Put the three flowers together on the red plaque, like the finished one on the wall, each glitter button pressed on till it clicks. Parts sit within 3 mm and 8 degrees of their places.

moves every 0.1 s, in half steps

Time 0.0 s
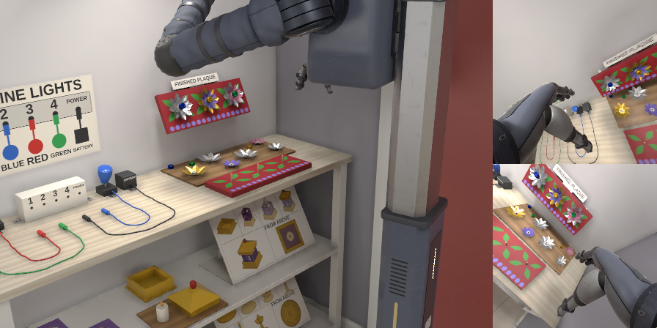C520 R553607716500600500418500557096t515488623i521606624m504606625r487607622l472604602e631589658 L453568658500600500582500443096t515512623i521394624m504394625r487393622l472396602e457554572

hold
B500500503
B500500510
B500500521
L498500496 B500500532
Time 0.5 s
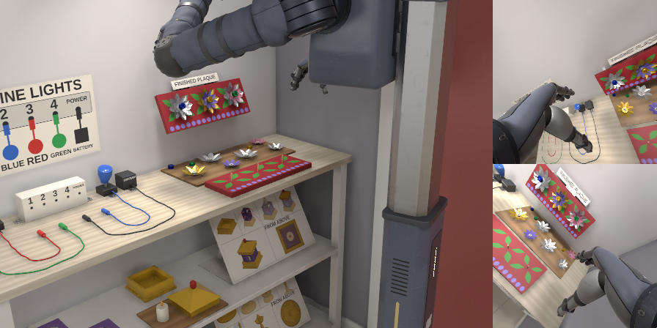C520 R547607716500600500416500554096t515488623i521606624m504606625r487607622l472604602e628589660 L450568654500600500584500446096t515512623i521394624m504394625r487393622l472396602e458554569

R497498498 B500500541
B500500549
R497500498 B500500557
R498500499 L499500497 B500500564
B500500570
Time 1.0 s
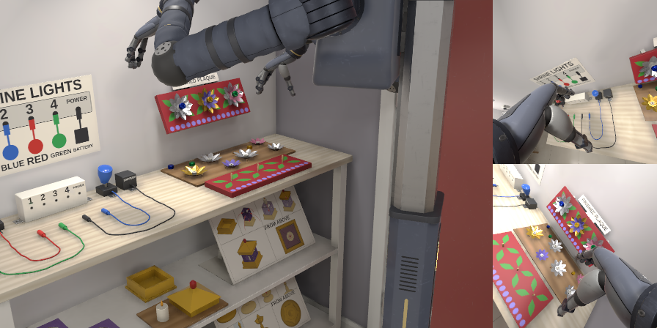C520 R517607707500600500406500535096t515488623i521606624m504606625r487607622l472604602e609589669 L435568626500600500594500465096t515512623i521394624m504394625r487393622l472396602e460554546

B500500575
R499498497 B500500578
B500500579
B500500580
B500500579
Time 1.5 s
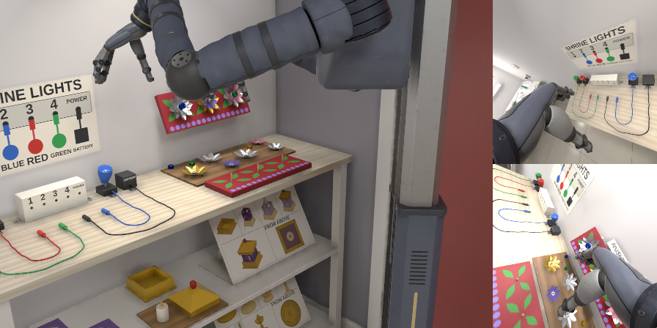C520 R479607685500600500400500506096t515488623i521606624m504606625r487607622l472604602e579589676 L424568583500600500600500494096t515512623i521394624m504394625r487393622l472396602e472554515

B500500577
B500500573
B500500569
B500500562
B500500555
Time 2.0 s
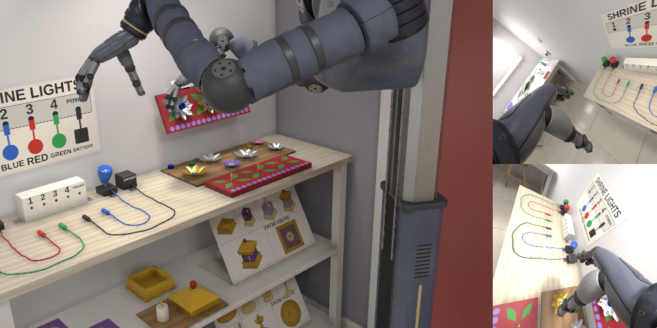C520 R453607657500600500402500480096t515488623i521606624m504606625r487607622l472604602e551589674 L426568544500600500598500520096t515512623i521394624m504394625r487393622l472396602e490554490

B500500546
B500500538
R501500503 L501498503 B500500528
B500500518
R502500504 L500500504
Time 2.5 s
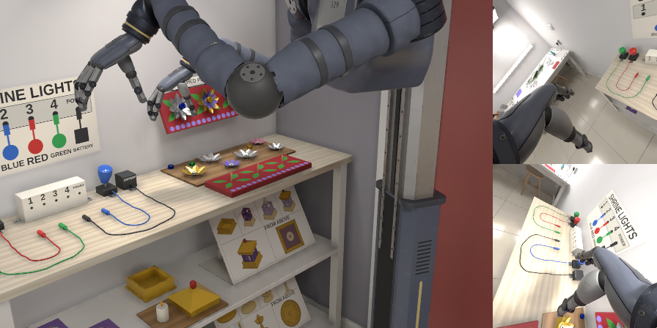C520 R444607643500600500405500469096t515488623i521606624m504606625r487607622l472604602e537589671 L430568528500600500595500531096t515512623i521394624m504394625r487393622l472396602e501554481

B508500501
B522500499
B537500500
R487506494 B548500500
L484508492 B553500500
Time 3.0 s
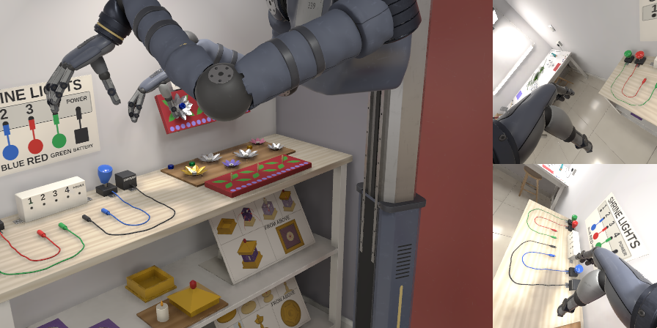C520 R428607638500600500405500469096t515488623i521606624m504606625r487607622l472604602e524589666 L414568524500600500595500531096t515512623i521394624m504394625r487393622l472396602e488554476

B551500500
B543500500
B530500500
B514500500
B502500496
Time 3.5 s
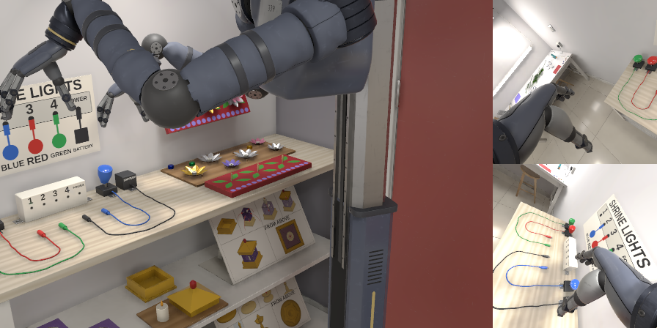C520 R411608633501600500405501469096t515488623i521606624m504606625r487607622l472604602e505589660 L397569518501600500595499531096t515512623i521394624m504394625r487393622l472396602e469554470

B499500489
B499500479
R499502502 B500500470
L493504503 B500500462
R498500503 B500500454
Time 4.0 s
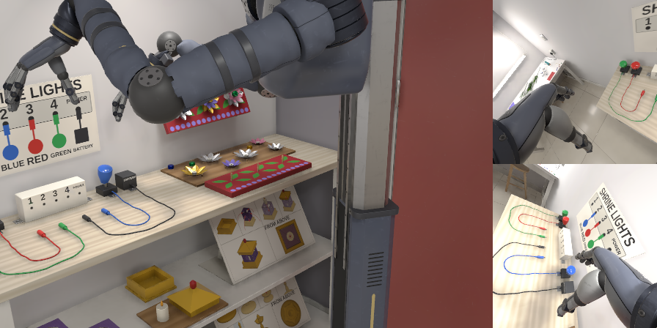C520 R420608646500600500402500479096t515488623i521606624m504606625r487607622l472604602e515589663 L394569534500600500598500521096t515512623i521394624m504394625r487393622l472396602e462554477

B500500447
B500500440
B500500435
L499500502 B500500430
R500502500 B500500425
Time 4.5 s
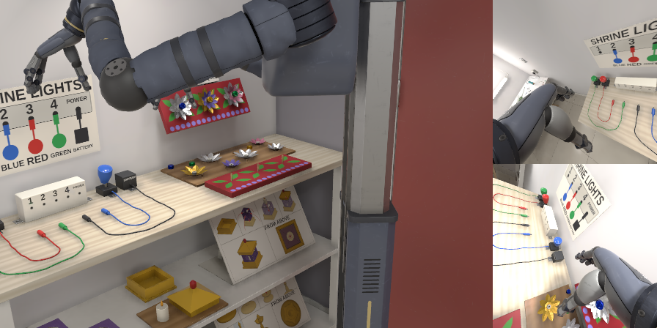C520 R445607672500600500400500503096t515488623i521606624m504606625r487607622l472604602e539589666 L392568570500600500600500497096t515512623i521394624m504394625r487393622l472396602e445554497

B500500422
B500500420
B500500418
B500500417
B500500418
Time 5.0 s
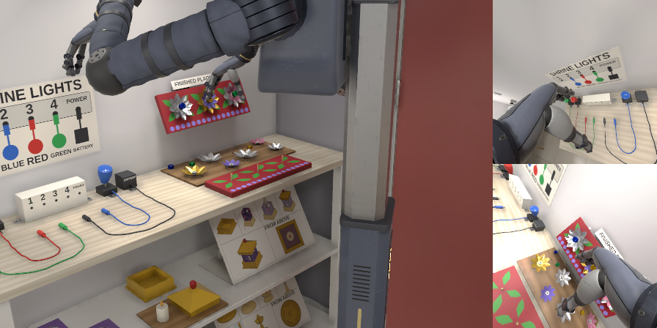C520 R484607696500600500406500533096t515488623i521606624m504606625r487607622l472604602e571589661 L402568614500600500594500467096t515512623i521394624m504394625r487393622l472396602e430554529

L500500500 B500500421
B500500423
B500500426
B500500431
B500500437
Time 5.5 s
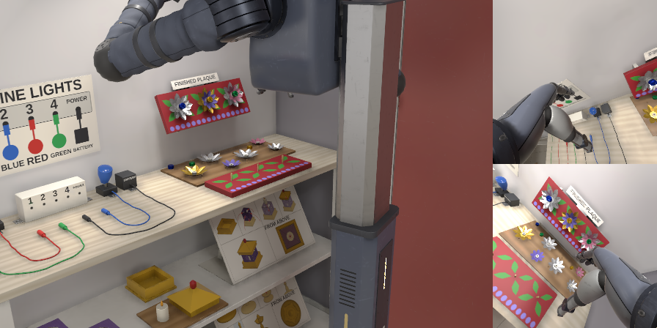C520 R523607706500600500419500558096t515488623i521606624m504606625r487607622l472604602e598589648 L423568650500600500581500442096t515512623i521394624m504394625r487393622l472396602e426554561

L499500497 B500500443
B500500449
R498498499 L498500496 B500500456
B500500465
B500500474
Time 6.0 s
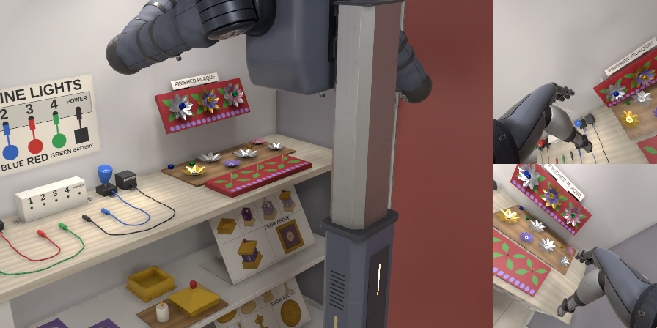C520 R548607707500600500429500571096t515488623i521606624m504606625r487607622l472604602e613589636 L439568668500600500571500429096t515512623i521394624m504394625r487393622l472396602e428554582

R498500499 B500500482
R496500500 L497500498 B500500491
hold
L497500498
hold
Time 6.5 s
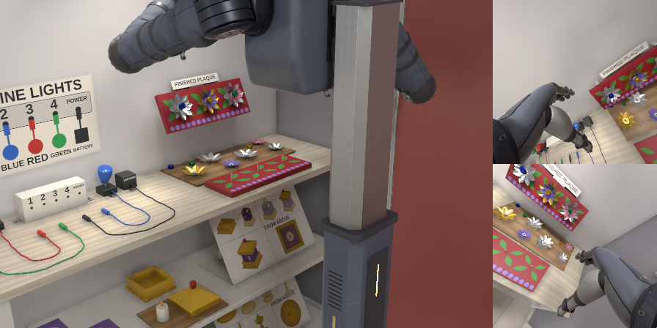C520 R551607707500600500431500573096t515488623i521606624m504606625r487607622l472604602e616589634 L441568670500600500569500427096t515512623i521394624m504394625r487393622l472396602e428554585

hold
hold
R500502500
R500510500e500510500 L500510500e500510500
R500524500e500524500 L500524500e500524500
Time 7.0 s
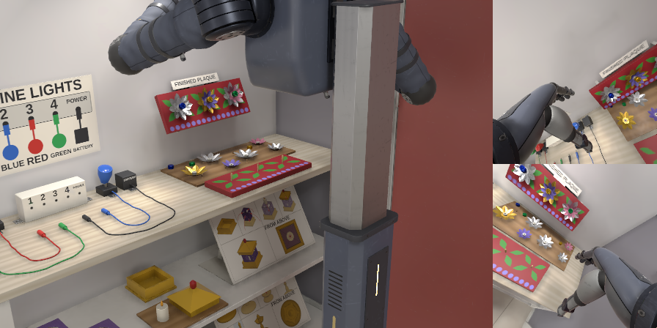C520 R551609707500600500431500573096t515488623i521606624m504606625r487607622l472604602e615590634 L441570670500600500569500427096t515512623i521394624m504394625r487393622l472396602e428555585

R500538500e501538498 L498540499e500538500
R500550500e500544496 L500550500e501546498
R500552500e499544495 L500552500e501548498
R500544500e499542497 L500544500e501542498
R498538499e500540500 L500538500e500540500
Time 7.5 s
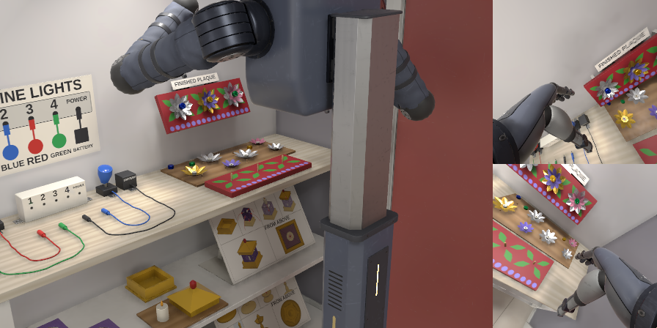C520 R551622707500600500431500573096t515488623i521606624m504606625r487607622l472604602e615601633 L441583670500600500569500427096t515512623i521394624m504394625r487393622l472396602e428566585

R499538497e500540500 L500538500e500540500
R500538500e502540501 L500538500e500540500
R500540500e500540500 L500540500e500540500
R500536500e501540503 L500536500e500538500
R500524500e500536507 L501524498e498530503
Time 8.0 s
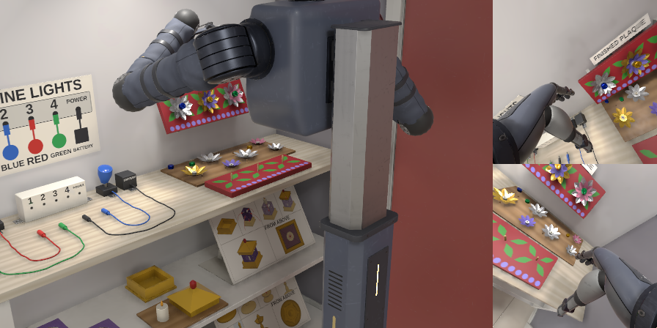C520 R551632707500600500431500573096t515488623i521606624m504606625r487607622l472604602e615612633 L441593670500600500569500428096t515512623i521394624m504394625r487393622l472396602e429577585

hold
L500500500
hold
hold
hold
hold
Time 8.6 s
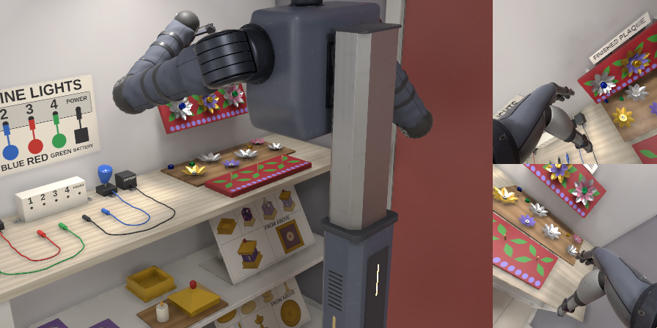C520 R551632707500600500431500573096t515488623i521606624m504606625r487607622l472604602e615614634 L441593670500600500569500427096t515512623i521394624m504394625r487393622l472396602e428579585

Ri499500500m500490500r500497501
Ri497500500m500466493r500476499l501488505
Ri495500500m501446471r501442481l505457504
Ri495500500m502452457r502441455l507438480
Rm501475463r503464451l505452456
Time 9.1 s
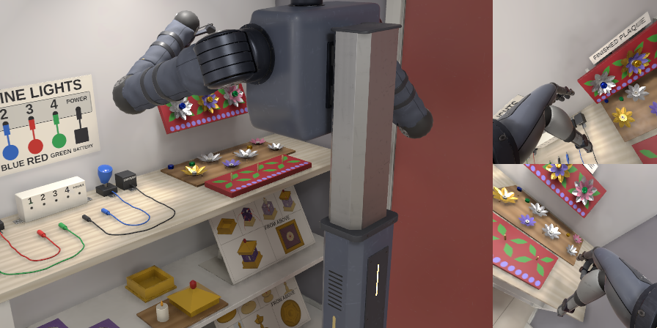C520 R551632707500600500431500573073t515488623i516605624m505547589r489543589l478547595e615614634 L441593670500600500569500427096t515512623i521394624m504394625r487393622l472396602e428579585

Rl503480459
Rm501498493
Rm501500495r500500497l500501492
Rr500500498
Rr500500498
R498500499r500500498
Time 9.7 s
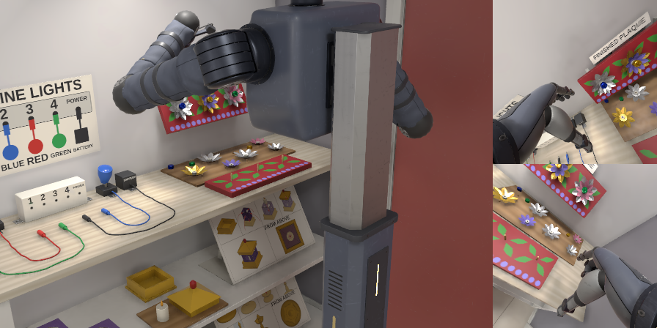C520 R551632707500600500431500573072t515488623i515605624m507544575r490539569l478539560e615614634 L441593670500600500569500427096t515512623i521394624m504394625r487393622l472396602e428579585

R493502500
R482504503499498502500
R467506504499496506500r500501499e490500517
R452506506498494508500e487500525
R438510506498494508500r500501499e480500532
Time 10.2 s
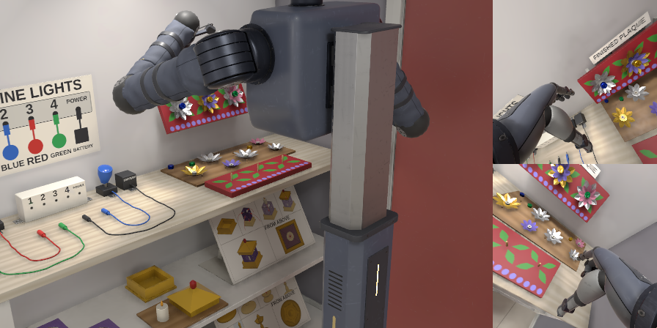C520 R544634708497600499429499571072t515488623i515605624m507544575r490540567l478539560e613615638 L441593670500600500569500428096t515512623i521394624m504394625r487393622l472396602e428579585

R426512506497492510500e474500538
R417514506497490510500e472498542
R411514504497490510500e469494547
R407514502496490507500e467492550
R407516502496490507500e465488554
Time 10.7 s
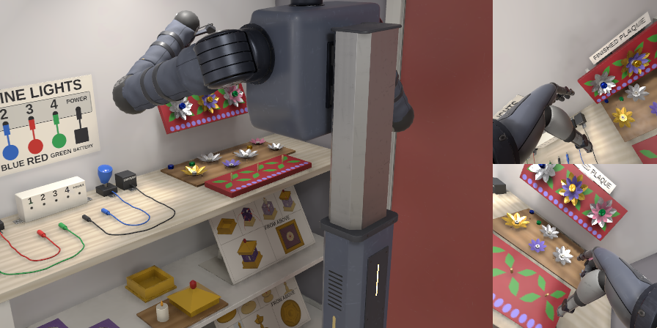C520 R521637709490599494423496564072t515488623i515605624m507544575r490540566l478539560e605613650 L441593670500600500569500428096t515512623i521394624m504394625r487393622l472396602e428579585

R410518501497492505500e465484554
R417520501498492503500e468478553
R425522504499492502500e468474553
R435524507502494501500e470470552
R447526510504496498500e473468549
